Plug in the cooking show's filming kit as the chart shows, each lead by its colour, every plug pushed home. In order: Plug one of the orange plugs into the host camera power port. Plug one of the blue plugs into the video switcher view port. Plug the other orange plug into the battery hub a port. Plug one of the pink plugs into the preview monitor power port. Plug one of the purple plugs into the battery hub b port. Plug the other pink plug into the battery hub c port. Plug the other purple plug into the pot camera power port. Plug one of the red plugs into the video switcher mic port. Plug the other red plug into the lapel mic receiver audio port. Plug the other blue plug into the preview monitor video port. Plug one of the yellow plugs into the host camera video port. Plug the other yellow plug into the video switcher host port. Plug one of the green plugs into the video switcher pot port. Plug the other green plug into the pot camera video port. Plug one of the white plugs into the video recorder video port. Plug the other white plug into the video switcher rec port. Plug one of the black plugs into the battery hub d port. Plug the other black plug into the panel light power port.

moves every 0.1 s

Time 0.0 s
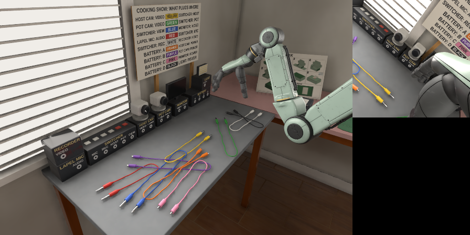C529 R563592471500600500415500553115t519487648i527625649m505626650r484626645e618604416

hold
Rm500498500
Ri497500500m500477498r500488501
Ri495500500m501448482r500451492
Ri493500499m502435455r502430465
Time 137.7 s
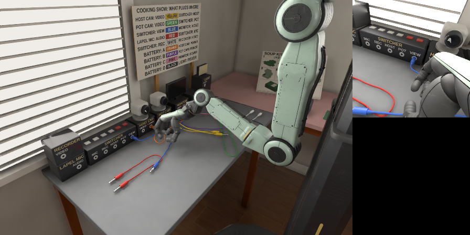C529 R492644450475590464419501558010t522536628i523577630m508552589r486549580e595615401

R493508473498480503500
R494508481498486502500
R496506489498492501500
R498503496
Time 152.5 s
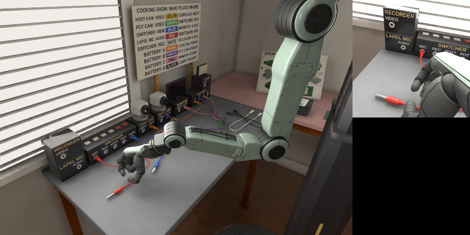C529 R459650398467589467430500571011t522535628i523577630m508553589r486549579e587616407

R481520484499496500500
R487518488500497501500
R493515493
R497512497
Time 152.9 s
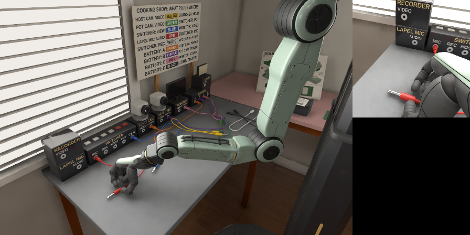C529 R454658393468588466427500568011t522535628i523577630m508553589r486549579e582616407

R498509498499500500500
R499505499
R500502500500500500500
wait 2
Rt500503500i500497500
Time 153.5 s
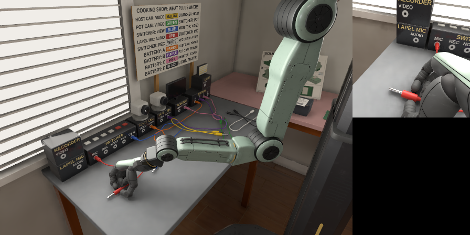C529 R453659393468588465427500568010t522536628i523577630m508553589r486549579e582615407

Rt500504500i501495500
hold
Ri501495500
Ri500495500
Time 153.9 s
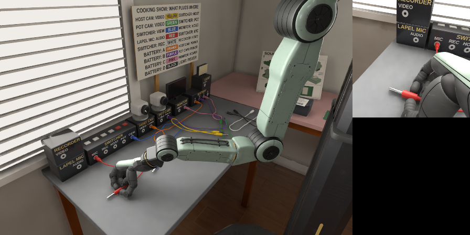C529 R453659393468588465427500568004t523539628i524572630m508553589r486549579e582615407

Rt499501500i500495500
Rt499502500i500495500
Rt500502499i501497498
R500499500t501511495i502490494m500500497r500500497
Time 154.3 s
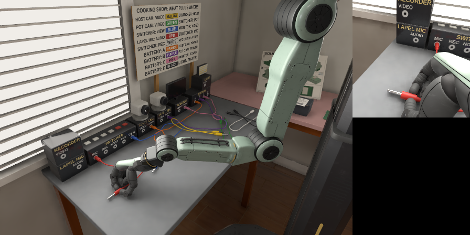C529 R453659393468588465427500568002t523539628i524568631m508553589r486549579e582615407

R500496500t502519489i504483488m500500496
R500491500t502516492i503486491r500500496
R500488500t501513495i502488495m500500496r500500497
R500486500t501509496i502491496m500500496r500500497
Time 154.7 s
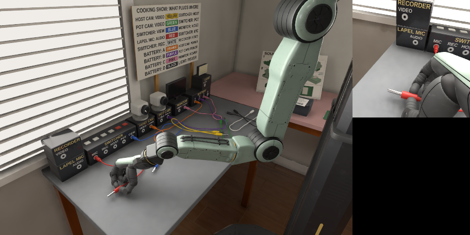C529 R453656393468588465427500568000t523541628i525567630m508553585r486549575e582615407

R500487500m500500496r500500497
R500491500t501510496m500500496r500501497
hold
Rm500500496r500501497
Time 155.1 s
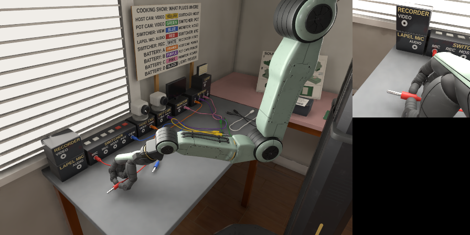C529 R453652393468588465427500568000t522541628i525567630m508553580r486550572e581615406

hold
Rm500501497r500501497
R499497500500503499500
R498492500499507498500
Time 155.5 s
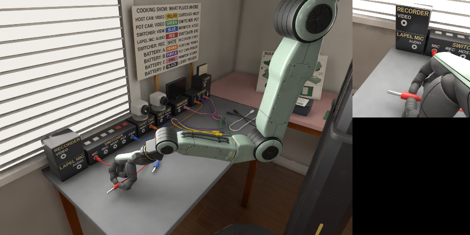C529 R453652393468588466428501570000t522541628i525567630m508554576r486551568e581615406

R495489502498512497500
R491488503496518496500t502511495i501490495r500501499
R486489504495523496500t503513493i502488493
R482490506494525496500t503516492i502486492
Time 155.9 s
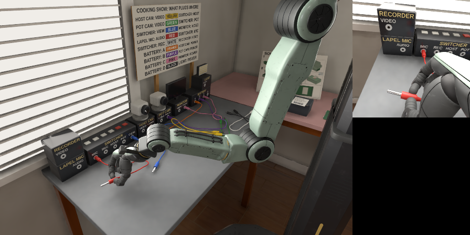C529 R449647395463588470449508586000t522541628i525567630m508554576r486552567e572614404

R480493507494526496500t503518491i503484490
R479496508494527497500t503520489i501482488
R478498508493527498500t504522487i501480486
R478499507493526498500i504480487
